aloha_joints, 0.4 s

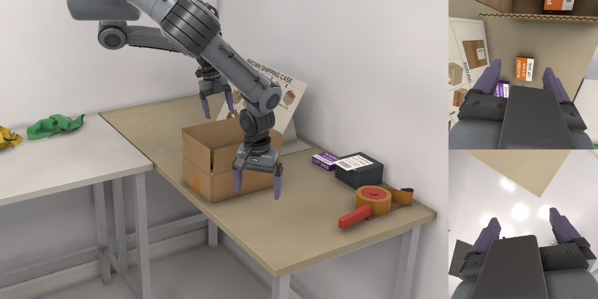R joints 72 55 -117 99 -42 -11 57, 395 -306 223, 4 13 -99, 95 -32 0, 94. L joints -26 19 15 108 -61 -59 -12, 292 349 192, 20 -4 -98, -91 -38 -17, 80. Torso joints 776. Base. Camera 305 -1720 972, 0 91 -41, 100 0 1
[-0.449, 0.337, 0.262, 1.890, -1.066, -1.033, -0.202, 0.85, 1.264, 0.967, -2.050, 1.723, -0.742, -0.197, 1.001, 1.00, 0.776, 0.000, 0.000, 0.000]

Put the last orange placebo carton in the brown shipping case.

[-0.322, 0.371, 0.243, 1.482, -0.947, -0.929, -0.325, 0.85, 1.263, 0.965, -2.050, 1.722, -0.741, -0.197, 1.001, 1.00, 0.777, 0.000, 0.000, 0.000]
